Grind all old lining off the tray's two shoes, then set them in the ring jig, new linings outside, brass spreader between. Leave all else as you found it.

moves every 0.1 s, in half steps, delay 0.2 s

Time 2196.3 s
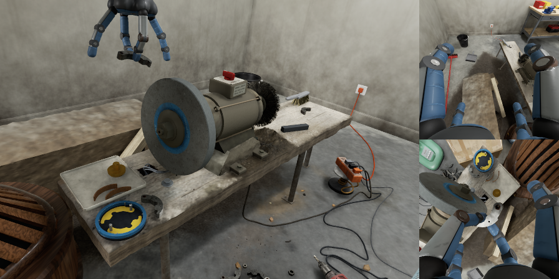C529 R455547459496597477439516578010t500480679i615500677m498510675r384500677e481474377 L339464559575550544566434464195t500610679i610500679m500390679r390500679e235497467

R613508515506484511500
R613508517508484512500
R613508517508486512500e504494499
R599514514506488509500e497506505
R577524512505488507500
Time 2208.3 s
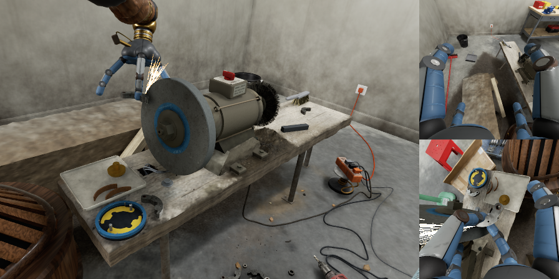C529 R451581461500585447478552583010t500479680i615500677m497509674r384500677e452499399 L339464559575550544566434463195t500610679i610500679m500390679r390500679e235497467

hold
hold
hold
hold
hold
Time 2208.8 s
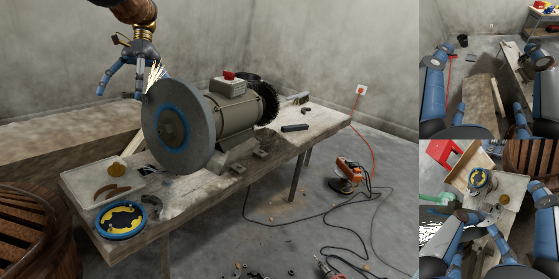C529 R451581461500585447478552583010t500479680i615500677m497509674r384500677e452499399 L339464559575550544566434463195t500610679i610500679m500390679r390500679e235497467

hold
R501502504502498500500
hold
hold
hold
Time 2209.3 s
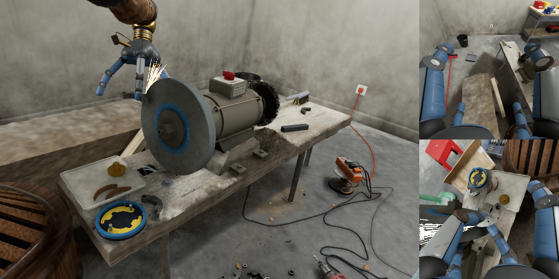C529 R451581461500585448478551583010t500479680i615500677m497509674r384500677e452499398 L339464559575550544566434463195t500610679i610500679m500390679r390500679e235497467

hold
hold
R501502504500500498500
hold
hold
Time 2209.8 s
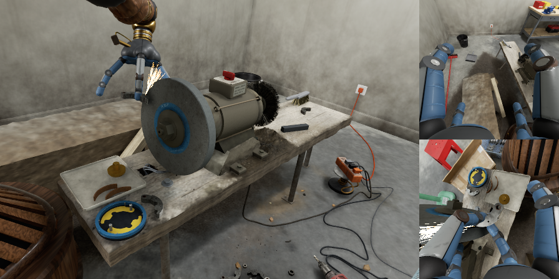C529 R451581461501585448478551583010t500479680i615500677m497509674r384500677e452499398 L339464559575550544566434463195t500610679i610500679m500390679r390500679e235497467

hold
hold
hold
hold
R503502507
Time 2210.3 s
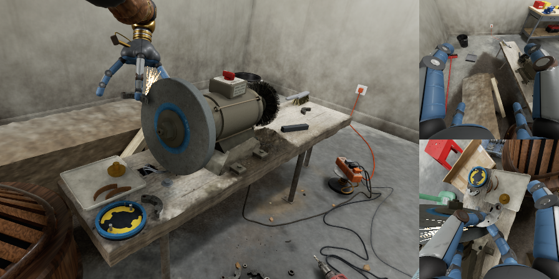C529 R451581461501586448479551583010t500479679i615500677m497509674r384500677e452499398 L339464559575550544566434463195t500610679i610500679m500390679r390500679e235497467

R503502507502498498500
hold
R503500505500500500500m505487492
hold
hold
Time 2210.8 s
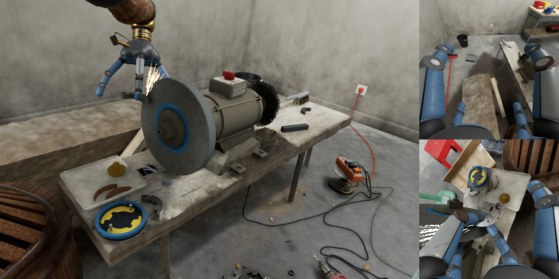C529 R451581461502586449479550584010t500479680i615500677m497508673r384500677e452499397 L339464558575550544566434463195t500610679i610500679m500390679r390500679e235497467

hold
hold
hold
R501502506502498498500
hold
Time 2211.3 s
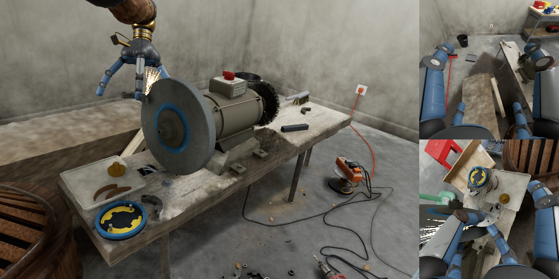C529 R451581461501586449479551584010t500479680i615500677m497508673r384500677e452499398 L339464559575550544566434463195t500610679i610500679m500390679r390500679e235497467

hold
R503504505
hold
hold
hold
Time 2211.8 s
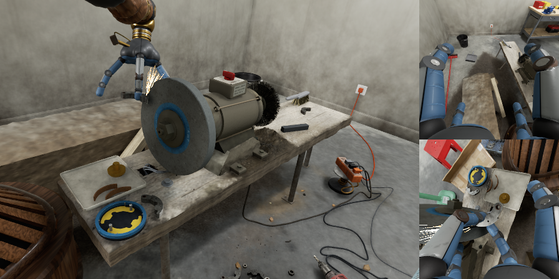C529 R451581461502586449479550584010t500479680i615500677m497508673r384500677e452499397 L339464559575550544566434463195t500610679i610500679m500390679r390500679e235497467

hold
R496500499502500498500
R491500492503500496500
R488500489
R487500493
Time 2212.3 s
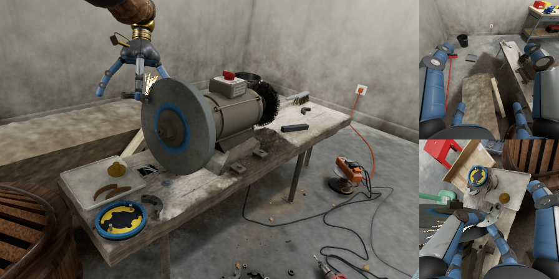C529 R451581461502587450479549585009t500479679i615500677m497508674r384500677e451500395 L339464559575550544566434463195t500610679i610500679m500390679r390500679e235497467

R483494503
R479490512
R483494511
hold
hold
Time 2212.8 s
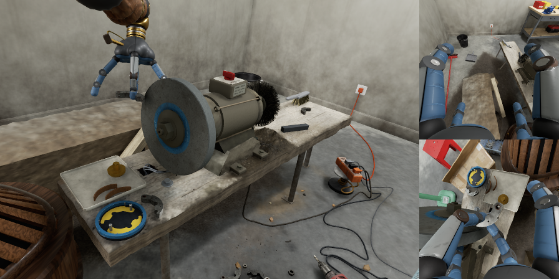C529 R447580460503587451479549585009t500479679i615500677m498509674r384500677e450500395 L339464559575550544566434463195t500610679i610500679m500390679r390500679e235497467

hold
hold
hold
hold
hold
